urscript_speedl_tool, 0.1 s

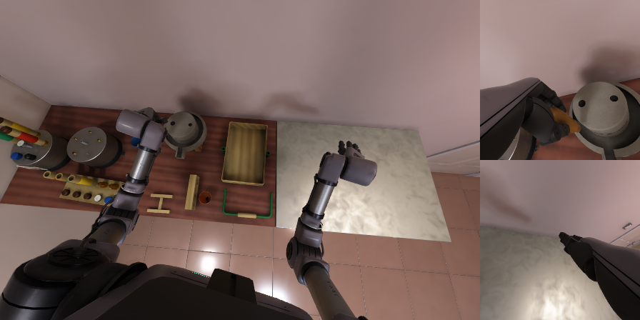R 397 634 199, 0 100 0, 70 0 71, 29, tips 55 104 74, 30 143 97, 5 154 102, -20 143 101, -44 120 89. L -360 627 366, -2 100 2, 39 2 -92, 21, tips 14 -28 124, 22 -63 125, 5 -65 126, -12 -57 122, -30 -58 110. Base. Camera 1722, 0 95 31, 100 0 0

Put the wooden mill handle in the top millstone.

speedl(in_tool([0.000, 0.000, 0.000, 0.00, 0.00, 0.00]), a=5) # right
rq_move(177) # right
set_thumb([0.000, 0.000, 0.000]) # right
set_index([0.000, 0.000, 0.000]) # right
set_middle([0.000, 0.000, 0.000]) # right
set_ring([0.000, 0.000, 0.000]) # right
set_little([0.000, 0.000, 0.000]) # right
speedl(in_tool([0.228, -0.058, -0.053, 0.03, 0.03, 0.57]), a=5) # left
rq_move(239) # left
set_thumb([-0.005, 0.042, 0.025]) # left
set_index([0.000, -0.020, 0.010]) # left
set_middle([0.000, 0.000, 0.000]) # left
set_ring([0.000, 0.000, 0.000]) # left
set_little([0.000, 0.000, 0.000]) # left
set_base([0.000, 0.000, 0.00])
